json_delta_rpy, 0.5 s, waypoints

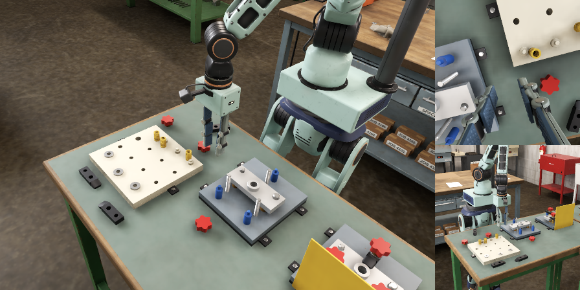R 414 -54 962, -1 1 -100, -1 -100 -1, 37. Base. Camera 907 434 1543, -55 -53 -65, -73 68 7

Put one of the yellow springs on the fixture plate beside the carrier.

{"arm": {"position": {"x": 36.2, "y": -59.9, "z": -16.6}, "rotation": {"roll": -0.3, "pitch": -0.3, "yaw": 0.0}}, "base": {"forward": -0.1, "left": 0.0, "turn_left": 0.0}}
